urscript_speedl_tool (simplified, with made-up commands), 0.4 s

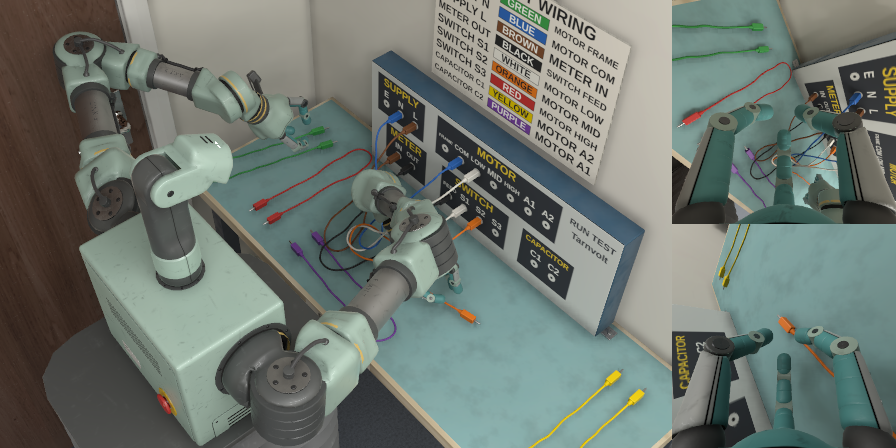R 175 1357 1038, 58 65 -50, -49 76 42, 30, tips 0 -23 146, 20 11 147, -20 11 147. L -113 1212 1341, 47 76 45, 55 -65 53, 30, tips 0 23 147, 20 -11 146, -20 -11 147. Base. Camera 1411, -2 75 67, 100 3 0

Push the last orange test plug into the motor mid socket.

right: speedl(in_tool([-0.001, -0.009, 0.101, 0.01, -0.01, 0.01]), a=5)
right: rq_move(202)
right: set_thumb([0.000, 0.000, 0.000])
right: set_index([0.000, 0.000, 0.000])
right: set_middle([0.000, 0.000, 0.000])
left: speedl(in_tool([0.000, 0.000, 0.000, 0.00, 0.00, 0.00]), a=5)
left: rq_move(202)
left: set_thumb([0.000, 0.000, 0.000])
left: set_index([0.000, 0.000, 0.000])
left: set_middle([0.000, 0.000, 0.000])
set_base([0.000, 0.000, 0.000])
